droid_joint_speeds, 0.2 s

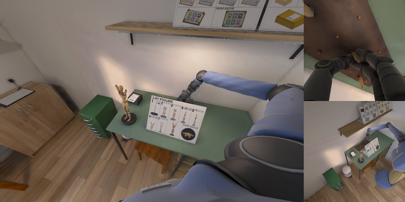R joints 51 75 -63 96 -63 0 9, 708 -570 40, 22 27 -94, -16 96 23, 0, tips 0 -10 175, 15 11 178, -15 4 175. Torso joints 860. Base. Head -22 44. Camera 132 -42 780, 67 -27 -69, -38 -93 0

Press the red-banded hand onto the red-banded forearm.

[0.06, 0.02, 0.07, 0.09, -0.09, -0.06, 0.29, 1.00, 0.000, 0.000, 0.000, 0.000, 0.000, 0.000, 0.000, 0.000, 0.000, 0.000, 0.000, 0.000, 0.00, 0.00, 0.00]
